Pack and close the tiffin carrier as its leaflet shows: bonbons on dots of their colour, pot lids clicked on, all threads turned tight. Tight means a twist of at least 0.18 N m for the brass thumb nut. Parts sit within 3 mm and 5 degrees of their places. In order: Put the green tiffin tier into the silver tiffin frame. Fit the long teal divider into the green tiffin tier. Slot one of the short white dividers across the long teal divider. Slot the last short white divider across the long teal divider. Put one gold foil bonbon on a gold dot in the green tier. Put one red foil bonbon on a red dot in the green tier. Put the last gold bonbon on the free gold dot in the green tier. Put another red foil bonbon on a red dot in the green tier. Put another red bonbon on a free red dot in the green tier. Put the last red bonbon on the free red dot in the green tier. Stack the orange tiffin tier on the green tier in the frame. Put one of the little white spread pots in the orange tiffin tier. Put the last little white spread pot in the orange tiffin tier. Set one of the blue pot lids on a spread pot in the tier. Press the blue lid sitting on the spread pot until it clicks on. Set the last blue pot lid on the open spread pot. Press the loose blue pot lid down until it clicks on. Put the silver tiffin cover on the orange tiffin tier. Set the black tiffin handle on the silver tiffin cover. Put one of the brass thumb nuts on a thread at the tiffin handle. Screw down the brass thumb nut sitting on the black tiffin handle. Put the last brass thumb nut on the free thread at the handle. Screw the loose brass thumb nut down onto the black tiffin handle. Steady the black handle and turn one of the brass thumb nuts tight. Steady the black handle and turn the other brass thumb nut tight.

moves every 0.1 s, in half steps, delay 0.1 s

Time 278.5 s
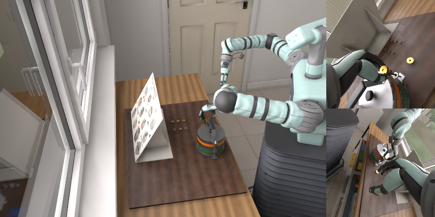C538 R573737611499600500461500408047t513509605i520569606m505569605e647701659 L543758556502600499599498485019t513477605i520445605m505446606e550680488

L502498498502504504500
L502498498502522502500
L502498498500546500500
L502498498500572500500
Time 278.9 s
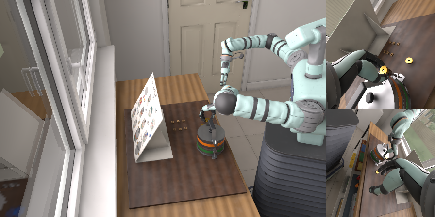C538 R573737611499600500461500408047t513509605i520569606m505569605e647701659 L543758556500600500596500473019t512477604i520445605m505446606e550680485

L502498498502592500500
L502498496502598500500e499510430
L502498496500598500500
L504498498500588500500e505476484
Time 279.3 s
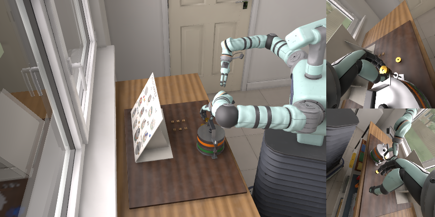C538 R573737611499600500461500408047t513509605i520569606m505569605e647701659 L543758556500600499558500419018t513476604i520445606m505446606e548684471

L504498498500576498500
L502498498500570500500e500498504
L500498498500574500500e493558488
L502498498500578500500
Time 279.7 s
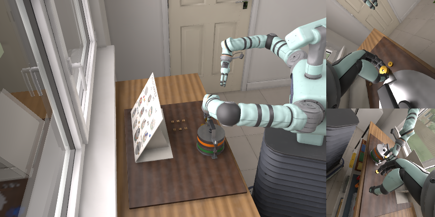C538 R573736611499600500461500408047t513509605i520569606m505569605e648701659 L543758556499600499505499400018t513477604i520445605m505446606e549680468

L502498496502588500500
L502498496502596500500
L504498498500600498500
L504498498500600500500
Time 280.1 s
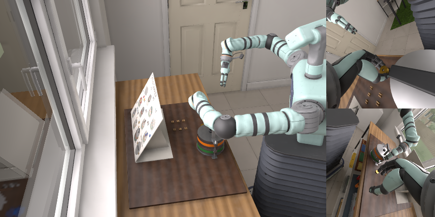C538 R573737611499600500461500408047t513509605i520569606m505569605e648701659 L543758556500600500441500419018t513476604i520445606m505446606e548697469

L504496498500590500500e510532579
L504496496500570500500t500492498e511530569
L504498496500528502500t500496499i500503499m500502499
L502498496498480502500t500499500i500499500m500499500
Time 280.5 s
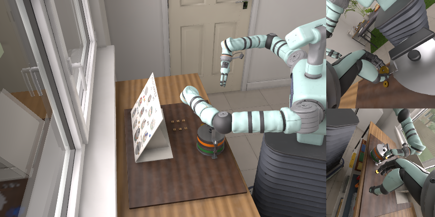C538 R573737611499600500461500408047t513509605i520569606m505569605e648701659 L543758556501600501407501464019t513477604i520445605m505446606e550705485

L502498496498438502500t500501500
L502498496498408502500i500497500m500498500
L502496496500394500500t501502500i500497500m500498500
L500498496502392500500t501503500i500496500m500497500
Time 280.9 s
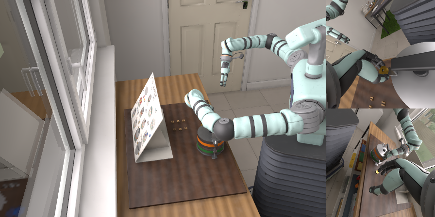C538 R573736611499600500461500408047t513509605i520569606m505569605e648701659 L543758556500600499436499423023t512478604i520443606m506443606e549704474

L500498498500394502500t500502500m500497500
L502496498500400502500i500498500
L506496498502406500500t500501500e501460488
L506496500502408500500m500499499e500506498
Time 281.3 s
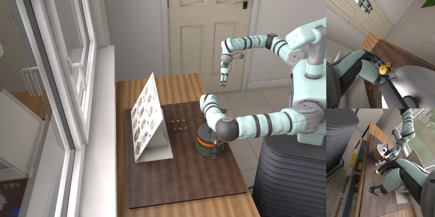C538 R573736611499600500461500408047t513509605i520569606m505569605e648701659 L543758556499600498508498400028t512480604i520440606m506440606e549695463

L502496500502404500500
L500496500502398502500
L500494500502394502500
L502496500500392502500
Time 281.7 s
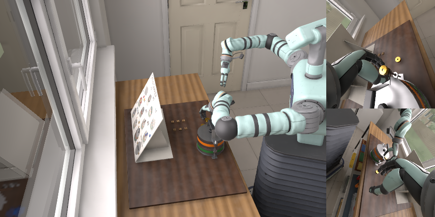C538 R573736611499600500461500408047t513509605i520569606m505569605e647701659 L543758556501600500573499431029t512481604i520439606m506439605e548696466

L502498500498394502500t500497500i500504500m500502500
L500496498498412502500t500495500i500506500m500505500
L502496498498434502500i500506500
L502496496498462500500t500496500m500505500
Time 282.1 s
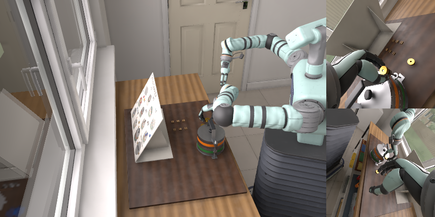C538 R573737611499600500461500408047t513509605i520569606m505569605e647701659 L543758556500600500600500500022t512478604i520444606m506443605e549692486

Lt501498500m500500499
L502498496500498500500t501494499i500503499m500501499
hold
Lt501492498i499505498m500503499
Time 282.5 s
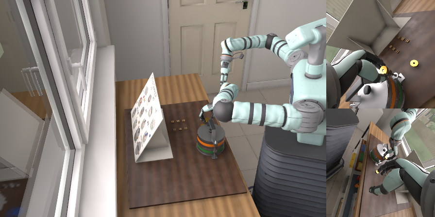C538 R573737611499600500461500408047t513509605i520569606m505569605e647701659 L543758556500600500600500506020t513477605i520445606m506444605e549692488

L500496498500504500500i499505499m500504500
L500496498500526500500
L502496496500552500500
L502498496500578500500t500492498
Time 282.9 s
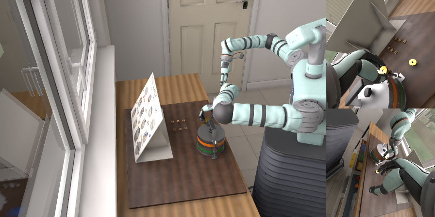C538 R573737611499600500461499408047t513509605i520569606m505569605e647701659 L543758556500600499600500492019t513477604i520446605m506445605e549693486

L502498496502598500500t499491498i499505499m500503499e498524414
L502498496502606500500
L502498496500608500500
L502498496500606498500i499506498
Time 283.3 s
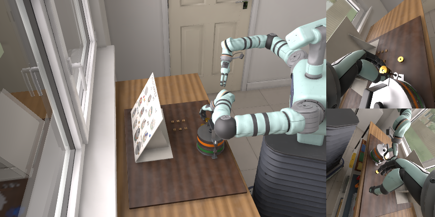C538 R573736611499600500461500408047t513509605i520569606m505569605e647701659 L543758556500600499570499428019t514476604i520445606m506444605e548697469

L502498496502602498500m500504498
L500498496502598500500
L498498498502596500500
L500496498502600498500
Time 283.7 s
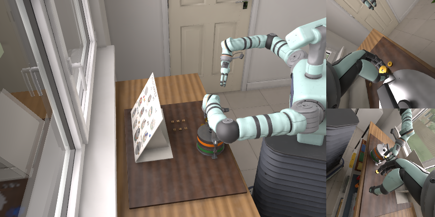C538 R573737611499600500461500408047t513509605i520569606m505569605e648701659 L543758556499600499501499400019t513476604i520445605m506444605e549696462

L502496498502606498500
L502498498502610498500
L502496498500608498500
L502496500500596500500
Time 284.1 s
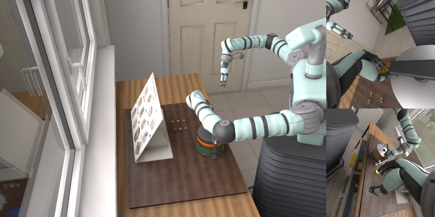C538 R573737611499600500461500408047t513509605i520569606m505569605e647701659 L543758556500600500429500429019t513476604i520445605m506444605e549704471

L502496500500576500500t499493498
L504496498500532500500t499496499i500503499m500502499
L502496498500480500500t500499500i500499500m500499500
L502496498498436500500t500501500m500498500e496498444
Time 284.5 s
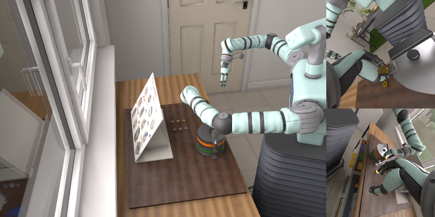C538 R573737611499600500461500408047t513509605i520569606m505569605e647701659 L543758556500600500409500458020t513477605i520445605m506444605e550706483

L502496496498408502500t500501500i500498500m500498500
L502498496500396502500t500502500i500498500m500498500e498480416
L502498498502392500500t500503500i500497500m500497500
L502498498502394500500
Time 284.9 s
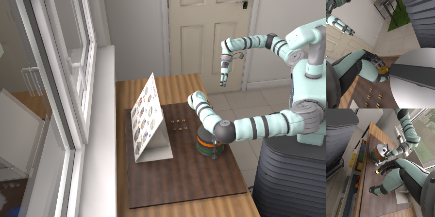C538 R573736611499600500461500408047t513509605i520569606m505569605e648701659 L543758556499600499453498412024t513478605i520443605m506441605e549704470

L502498498502400500500i500497500m500499500
L504496498502406500500
L506496500502408500500t500501500i500499500e500504502
L502496500502406500500
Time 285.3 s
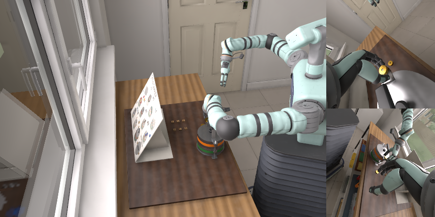C538 R573736611499600500461500408047t513509605i520569606m505569605e648701659 L544758556500600499533499406028t513481605i520439606m506440605e549694463

L498496498502398502500
L500496500500392502500
L500496500500390502500
L500496500500394502500t500497500i500504500m500502500
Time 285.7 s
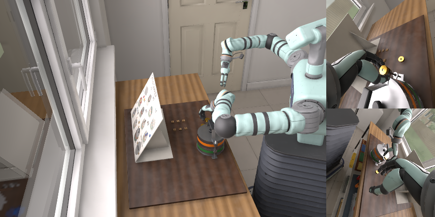C538 R573736611499600500461500408047t513509605i520569606m505569605e647701659 L543758556501600500585499448029t512481605i520439606m506440605e548696470

L502496500498412502500t500494500i500506500m500504500
L502496498498438500500i500506500m500504500
L502496496498488500500m500504500
L502496496498538500500t501497499i499502499m499500500
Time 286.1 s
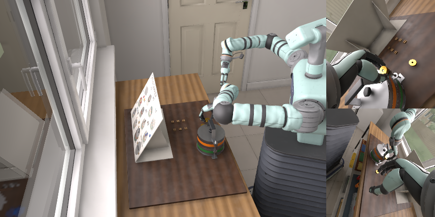C538 R573737611499600500461500408047t513509605i520569606m505569605e647701659 L543758556500600500600500500021t512478605i521444606m506443605e549693486

L500498496500576500500t501493498i499504499m499502499e493522430
L502498496500598500500t501491497i499505498m500503498
L502498496500606500500t499491498m500503499
L500498496500608500500i499505499m500504499
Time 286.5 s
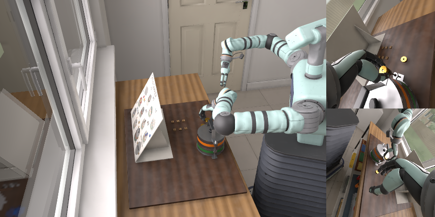C538 R573736611499600500461500408047t513509605i520569606m505569605e647701659 L543758556500600499577499436019t514475604i520445605m505444605e548697469

L500498496502606500500t498492498
L500498496502602498500
L500498496502598498500
L498496498502596500500
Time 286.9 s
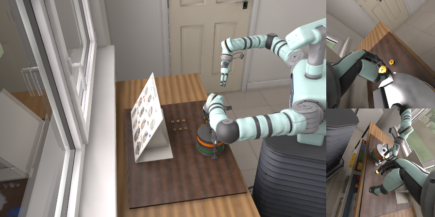C538 R573736611499600500461500408047t513509605i520569606m505569605e648701659 L544758556500600498519498402018t514475604i520445605m505443605e549696462

L498496498502600500500
L500496500502606498500
L500496500502610498500
L502496500502610498500
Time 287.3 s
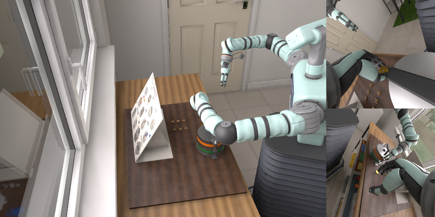C538 R573736611499600500461500408047t513509605i520569606m505569605e647701659 L543758556499600500437499422018t514475604i520445606m505444605e549705471

L502496500500596498500t497493498
L502496500500576500500
L504496500500550500500
L504494500500522500500
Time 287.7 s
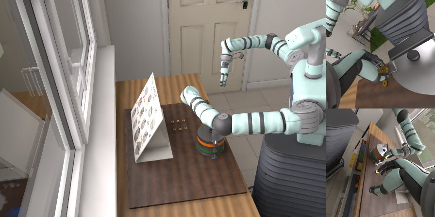C538 R573737611499600500461500408047t513509605i520569606m505569605e647701659 L543758556500600500405500468019t513476604i520445605m505444605e550706486

hold
hold
Li500504499
L504496502t499496499i500502499m500502499
L504496502500492500500t500501500i499500500m500499500
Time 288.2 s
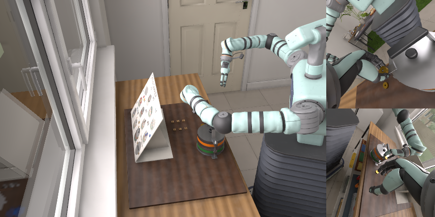C538 R573736611499600500461500408047t513509605i520569606m505569605e648701659 L543758556500600500404500471018t513476604i520445605m505444605e550706487

L504496502500454500500i500499500e495496462
L504498500500414500500t500501500i500498500m500498500
L504498498500394500500t499501500i500497500m500497500
L502496496502390500500t500502500i500496500m500496500
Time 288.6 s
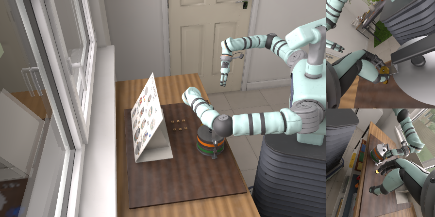C538 R573737611499600500461499408047t513509605i520569606m505569605e648701659 L543758557499600499426499433023t513479605i520444605m505443605e549705473

L502496496502390500500m500498500e499456436
L502496498502392500500i500497500
L504496500502398500500i500499500
L506496500502406500500t500501500e500486498
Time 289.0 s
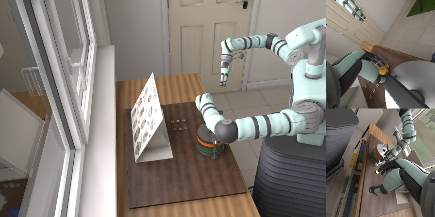C538 R573736611499600500461500408047t513509605i520569606m505569605e648701659 L543758556499600499489499401028t513480605i520440605m505440605e549696464

L504498500500404500500e498524506
L498498498502394500500
L498494500502390502500
L500494500500390502500t500499500i500501500
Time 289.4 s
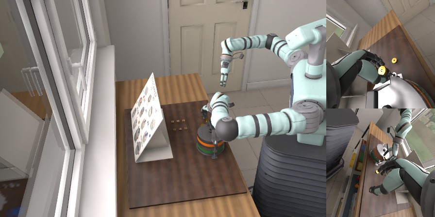C538 R573737611499600500461500408047t513509605i520569606m505569605e647701659 L544758556501600499559498420029t513481605i520440605m505440605e548696466

L500496500500390502500t500494500i500506500m500504500
L500496500498390502500
L500496498498434502500i500505500m500504501
L502496498498502502500t500499499i500501499m501500500
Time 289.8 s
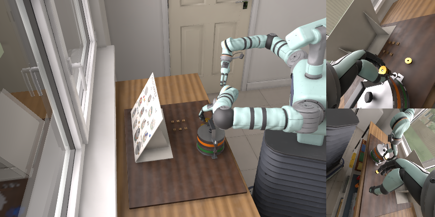C538 R573737611499600500461500408047t513509605i520569606m505569605e647701659 L543758557501600501599499489022t513478605i520443606m505442605e549694483

L502496496498558500500t501495498i499502499m500502499
L502498494500590500500t502490497i499504498m500504498e496524422
L502498496500604500500t501491498i499504499
L502496498500608500500i500504499
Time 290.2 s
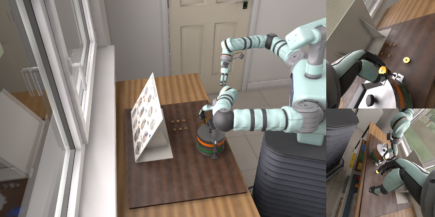C538 R573736611499600500461500408047t513509605i520569606m505569605e647701659 L544758556501600500591499460019t514476604i520445605m505443605e548696476

L500498498500606500500t498494499
L500498498502602500500
L500498498502600498500
L498496498502598498500t498493498m500504499
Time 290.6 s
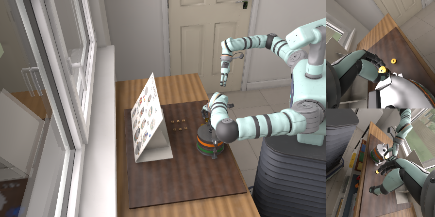C538 R573736611499600500461500408047t513509605i520569606m505569605e648701659 L544758556500600499535499406018t514475604i520446605m505443605e549696463

L496496500502598500500
L498496500502604500500
L500496502502608498500
L500496502502610496500
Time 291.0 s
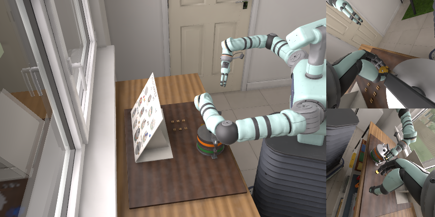C538 R573736611499600500461500408047t513509605i520569606m505569605e647701659 L543758556499600499462498408018t514475604i520446605m505444605e549701466

L502496502502604498500
L502496504500584500500
L504496504500552500500t498495499i500502500m500502499
L504494502500502500500t499499500i500501500m500501500
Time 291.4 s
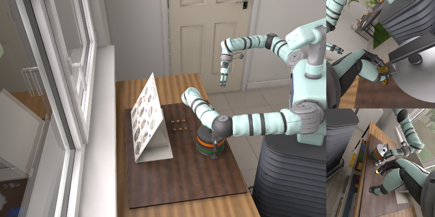C538 R573737611499600500461500408047t513509605i520569606m505569605e647701659 L543758556500600500410500457018t515475604i520446605m505444605e550706483

L504496502500454500500t499500500i500499500m500499500e495496464
L504496500500420500500t499501500i500498500m500498500
L502496498500400500500t500501500i500497500m500497500
L502498498502392498500t500501500i500497500m500497500
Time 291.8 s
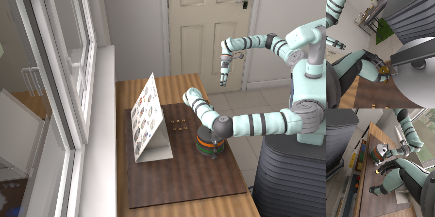C538 R573737611499600500461500408047t513509605i520569606m505569605e648701659 L543758556499600499430498429022t514478605i521444605m505443605e549704472

L502498498502392500500t501501499
L502496498502398500500
L504496500502406500500t500502500i500499500
L504496500502408500500t499502500i499499500e500482498
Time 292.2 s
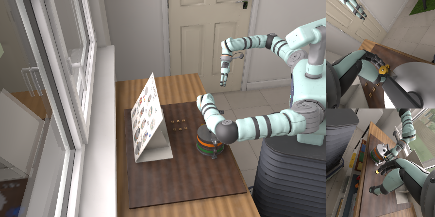C538 R573736611499600500461500408047t513509605i520569606m505569605e648701659 L543758556499600499492499400025t514479604i521442605m505441605e549697463

L502496500502406500500i499498500
L498496500502400500500
L498496500500396502500
L500496500500392502500
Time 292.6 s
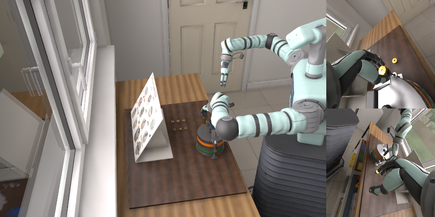C538 R573737611499600500461500408047t513509605i520569606m505569605e648701659 L544758556501600499559499420028t514481604i520440605m505440605e548695466

L500496500500390502500t499500500
L500496500498404502500t499496500i500504500m500504500
L502496498498424502500
L502496496498452502500m500504500
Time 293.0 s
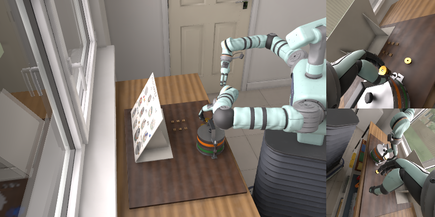C538 R573737611499600500461500408047t513509605i520569606m505569605e647701659 L543758557501600501599500484027t513481604i520440605m505441605e549693482

L502496496498480500500t500497500i500504500m500499500
L502496498t500499500i500501500m500501500
L502496498500498500500t500497499m500502499
Lt501496499i500501499m500503499
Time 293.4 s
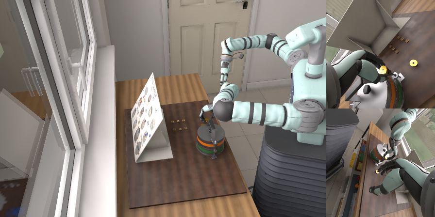C538 R573737611499600500461500408047t513509605i520569606m505569605e647701659 L543758556500600500600500506022t513477604i520444605m505442605e550691488

Li500502499
hold
L502496498500516500500t500496499i499503499m500503499
L502496498500540500500
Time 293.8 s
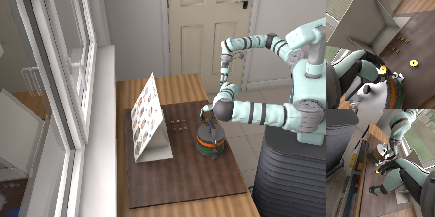C538 R573737611499600500461500408047t513509605i520569606m505569605e648701659 L543758557500600500600500505021t513477604i520443605m505443605e550691489

L502498498500568500500
L502498498500592500500i500503500
L502496496502604500500e499520410
L502496498502608500500t501494499
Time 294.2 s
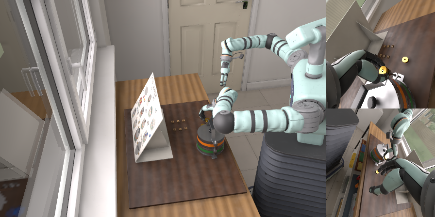C538 R573736611499600500461500408047t513509605i520569606m505569605e648701659 L543758556500600499587499451020t512476604i520444605m505444605e548696476

L502498498500606500500i500504499m500503499
L502498498500602498500t501493498m500504499
L504498498500600498500
L502496500502598500500i499504499
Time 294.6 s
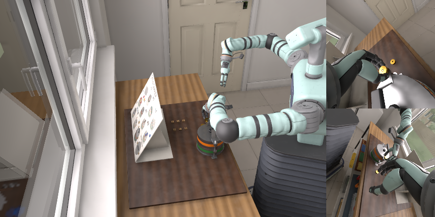C538 R573736611499600500461500408047t513509605i520569606m505569605e648701659 L543758556500600498527498404019t513476604i520444605m505444605e549696463

L500496500502600502500
L502496500502604500500
L504496500502608500500
L504496500500612500500
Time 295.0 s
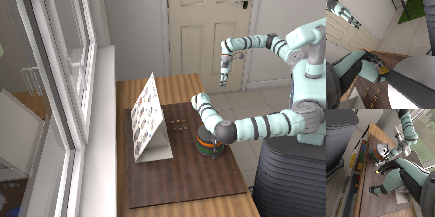C538 R573736611499600500461500408047t513509605i520569606m505569605e648701659 L543758556500600500445500417019t514477604i520444605m505445605e549703470

L504496500500606500500t499492498
L504496500500586500500
L504496498498562502500t499495499i500502500m500501500
L502496498498532502500t500499500i500501500m500501500
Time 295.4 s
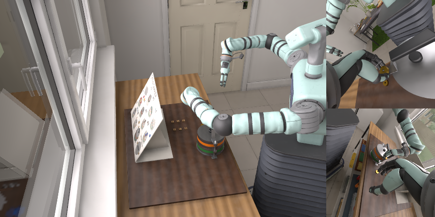C538 R573737611499600500461500408047t513509605i520569606m505569605e648701659 L543758556501600501406501466020t514477604i520444605m505445605e550706486

L502498496498498502500t500501500i500499500m500499500e502510504
L502498496498448502500t500501500i500499500m500498500e496518452
L500498496498408500500t500502500i500497500m500497500
L500498494500392500500
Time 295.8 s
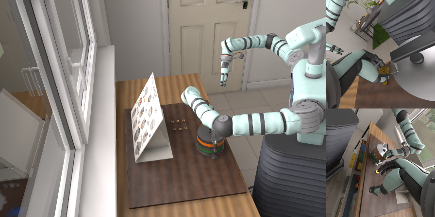C538 R573737611499600500461499408047t513509605i520569606m505569605e648701659 L543758557500600499422500437023t514479604i520443605m505443605e549708477

L502498496500390502500
L502498496500390502500m500498500
L504498498500392500500t500501500
L504496500502396500500t499501500
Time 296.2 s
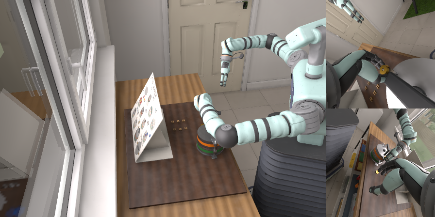C538 R573736611499600500461500408047t513509605i520569606m505569605e648701659 L543758556500600498484498401026t514480604i520441605m505441605e549704464

L504496500502400500500i500499500m500499500
L502496498502396500500t499501500
L502496498502392502500
L500496500500390502500
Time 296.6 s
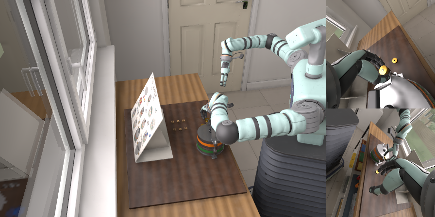C538 R573737611499600500461500408047t513509605i520569606m505569605e647701659 L543758556501600500566499425028t513481604i520440605m505440605e549699466

L500496500500388502500t500498500i500503500m500502500
L500496500498388502500t500496500i500505500m500505500
L502496500498402502500i500505500
L502496498498462502500t500501500i500504500m500504500
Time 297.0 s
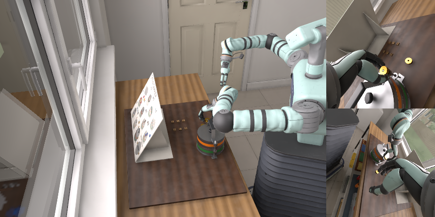C538 R573737611499600500461500408047t513509605i520569606m505569605e647701659 L543758557501600501599499487024t513479604i520443605m505443605e548698479

L500496496498528502500t500498500i500501500m500500499
L500498494498572500500t500494499i500501499m500501499e495520436
L502498494500596500500t500491498i499502499m500502499
L502498496500608500500t500490498i499504499m500504499
